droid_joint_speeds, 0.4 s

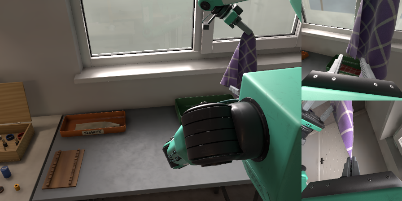R joints 132 -11 -144 61 128 -115 -39, 624 -100 521, -18 -77 -62, 97 -25 3, 2. L joints 41 2 -73 109 -41 -100 63, 568 -65 295, 98 15 -14, 14 -99 -8, 50. Torso joints 707. Base. Camera -316 417 829, 85 -10 -52, -14 -99 -4

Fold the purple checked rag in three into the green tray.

[0.00, 0.00, 0.00, 0.00, 0.00, 0.00, 0.00, 1.00, 0.00, 0.00, 0.00, 0.00, 0.00, 0.00, 0.00, 0.54, 0.000, 0.000, 0.000, 0.000]
